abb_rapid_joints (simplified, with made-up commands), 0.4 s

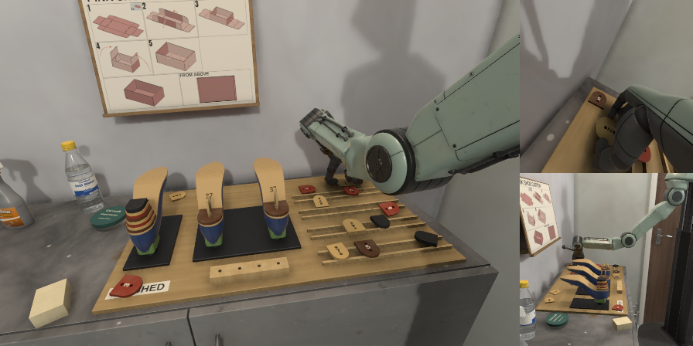R joints 16 38 53 -38 -91 102, 672 -305 12, 13 -6 -99, -44 -90 0, 27, tips 22 24 131, 22 87 130, 8 52 87, -14 49 77. Torso joints 643. Base. Camera 144 282 423, 80 -41 -43, -47 -88 -5
MoveAbsJ [16.0,38.5,53.5,-37.7,-91.2,101.6], v10, fine, tool0;
g_MoveTo 27.2;
Set_thumb [21.7,23.6,130.6];
Set_index [22.4,87.4,129.8];
Set_middle [8.3,52.3,86.9];
Set_ring [-13.7,48.7,77.0];
Set_torso [642.6];
Set_base [0.0,0.0,0.0];

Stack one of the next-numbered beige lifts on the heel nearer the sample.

MoveAbsJ [16.0,32.3,72.1,-36.5,-92.7,82.9], v200, fine, tool0;
g_MoveTo 12.0;
Set_thumb [22.8,29.2,127.3];
Set_index [23.2,81.6,129.1];
Set_middle [8.3,52.3,82.4];
Set_ring [-13.7,49.8,73.4];
Set_base [0.1,0.0,0.0];
